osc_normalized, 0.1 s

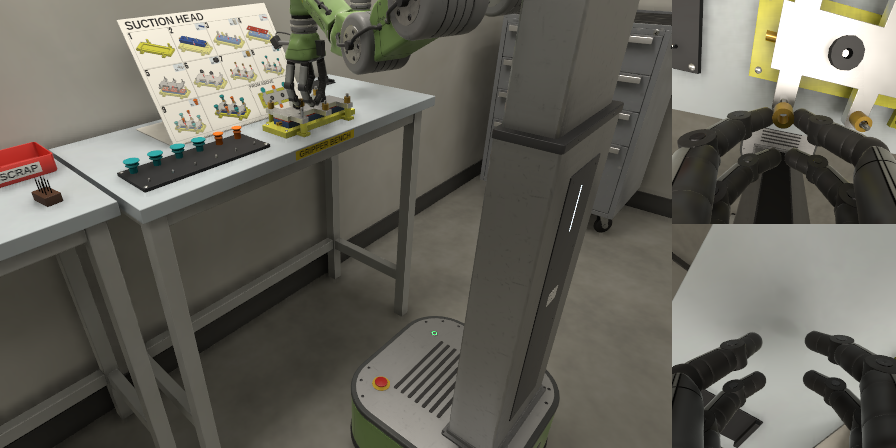R 573 -279 954, 0 0 -100, -64 77 0, 33, tips 19 -24 147, 18 25 147, -18 24 147, -18 -24 147. L 427 77 949, 0 0 -100, 20 -98 0, 13, tips 18 13 147, 18 -15 147, -18 -10 144, -18 9 145. Base. Camera -378 822 1258, 60 -62 -51, -73 -69 -2

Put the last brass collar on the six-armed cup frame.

[0.000, 0.000, 0.000, 0.000, 0.000, 0.000, 0.47, 0.000, 0.000, 0.000, 0.000, 0.000, 0.000, 0.000, 0.000, 0.000, 0.000, 0.000, 0.000, 0.000, 0.001, -0.020, 0.000, 0.000, 0.000, 1.00, 0.000, 0.000, 0.000, 0.000, 0.000, 0.000, 0.000, 0.000, 0.000, 0.000, 0.000, 0.000, 0.000, 0.000, 0.000]
